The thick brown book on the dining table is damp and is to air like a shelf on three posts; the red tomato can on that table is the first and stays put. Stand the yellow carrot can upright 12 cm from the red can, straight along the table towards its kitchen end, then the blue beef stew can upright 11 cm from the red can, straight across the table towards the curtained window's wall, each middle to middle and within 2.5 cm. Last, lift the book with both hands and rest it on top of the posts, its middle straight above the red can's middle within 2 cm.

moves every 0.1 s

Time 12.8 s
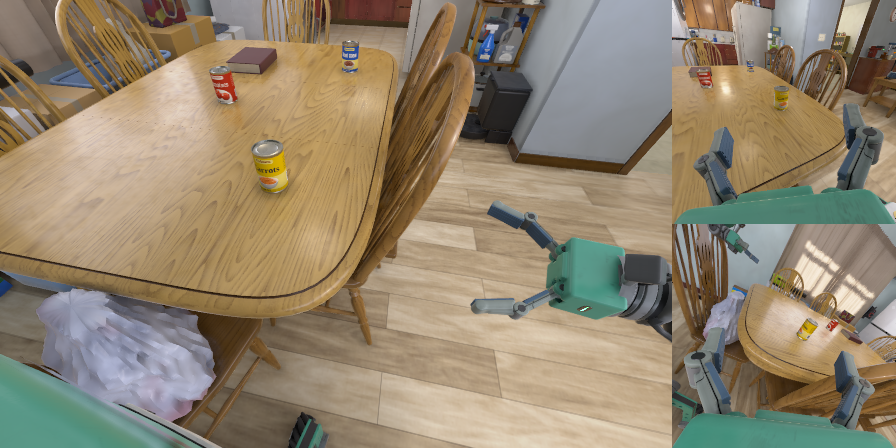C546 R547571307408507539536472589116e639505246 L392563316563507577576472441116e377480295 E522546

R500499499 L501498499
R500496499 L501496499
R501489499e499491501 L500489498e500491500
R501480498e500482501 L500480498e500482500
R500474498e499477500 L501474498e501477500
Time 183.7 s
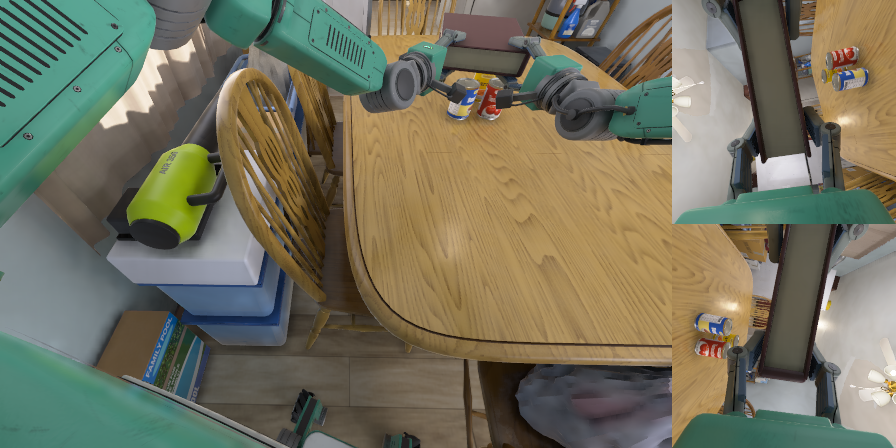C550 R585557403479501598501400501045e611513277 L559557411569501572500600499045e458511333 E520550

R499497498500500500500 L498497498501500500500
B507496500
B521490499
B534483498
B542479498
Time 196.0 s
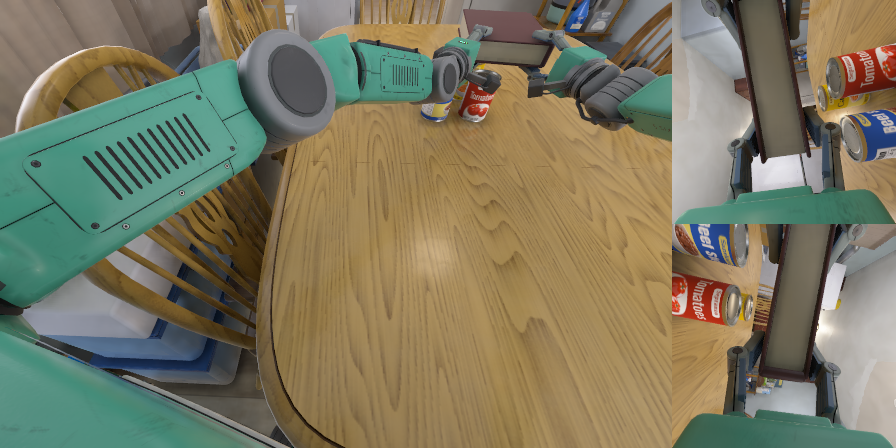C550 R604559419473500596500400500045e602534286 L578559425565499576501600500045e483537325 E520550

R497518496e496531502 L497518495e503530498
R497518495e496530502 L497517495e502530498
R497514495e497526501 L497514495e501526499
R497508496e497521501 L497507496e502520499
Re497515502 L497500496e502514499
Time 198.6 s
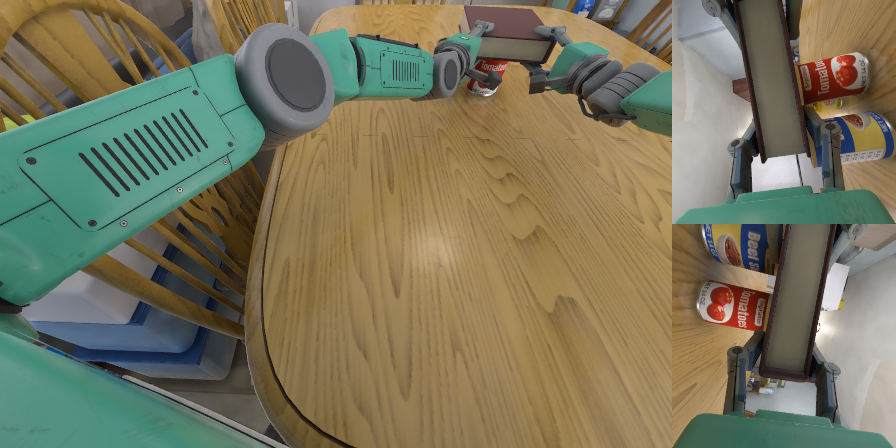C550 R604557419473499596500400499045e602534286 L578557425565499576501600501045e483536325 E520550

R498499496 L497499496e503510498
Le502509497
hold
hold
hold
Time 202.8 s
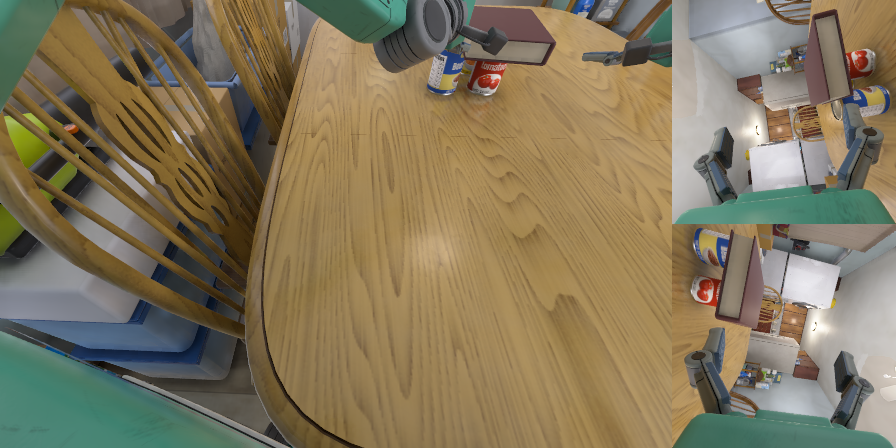C550 R610532389473499596500400499116e631502257 L559532400565500576501600500116e457490325 E520550

hold
hold
hold
hold
hold
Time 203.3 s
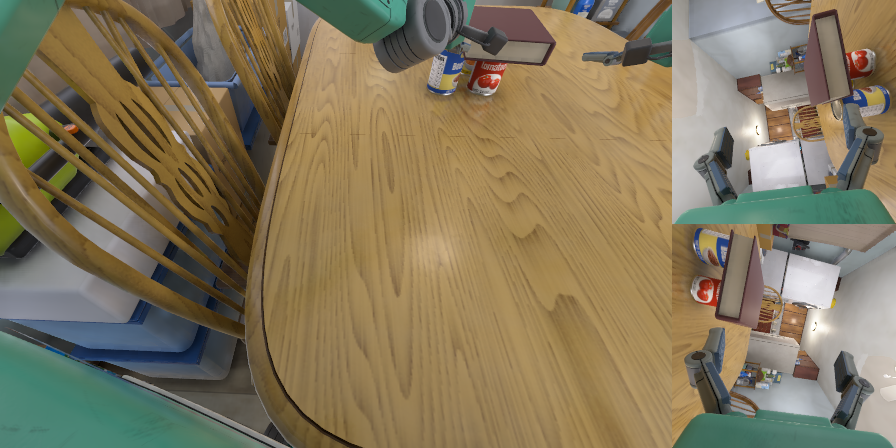C550 R610532389473499596500400499116e631502257 L559532400565500576501600500116e457490325 E520550

done
